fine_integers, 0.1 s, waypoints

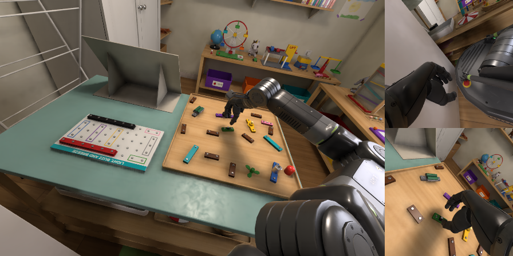R 386 -609 833, 1 0 -100, 83 -56 1, 30, tips 14 24 125, 23 69 125, 6 70 126, -10 41 66, -22 39 60. L 23 255 440, 5 -16 -99, -84 53 -13, 31, tips 15 -23 124, 21 -70 126, 4 -70 125, -12 -71 122, -28 -73 109. Base. Head -45 34. Camera 149 -65 1247, 47 -58 -66, -69 -71 13
38630,-60861,83319,27735,14694,135,3020,1447,2436,12458,2342,6916,12537,610,6996,12550,-962,4054,6570,-2156,3937,5987,2276,25481,43965,14854,-27134,2612,3120,1517,-2346,12444,2093,-6962,12559,414,-6969,12536,-1239,-7053,12165,-2775,-7261,10918,0,0,0,-7850,5938

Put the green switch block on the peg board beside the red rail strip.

38028,-61629,82693,27732,14668,78,3063,1455,2471,12460,2347,7004,12606,644,7084,12618,-963,4059,6555,-2097,3945,5919,2372,25554,43909,14755,-27118,2732,3100,1526,-2316,12449,2091,-6981,12562,412,-6995,12540,-1242,-7048,12168,-2758,-7312,10912,-77,56,-3,-7767,5910
